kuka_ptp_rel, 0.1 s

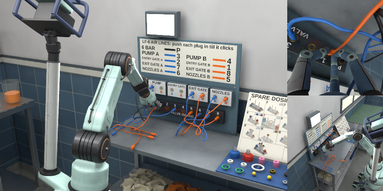R joints -27 31 88 -38 17 -48, 627 293 965, 61 18 -77, -28 96 -1, 6, tips 0 -23 145, 3 1 146, -6 0 147. Torso joints 230. Base. Camera -728 -995 1677, 67 67 -32, 70 -71 -3

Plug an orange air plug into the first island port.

PTP_REL {A1 0.31, A2 0.53, A3 -1.00, A4 2.39, A5 0.07, A6 -2.92}
GRIP(23.7)
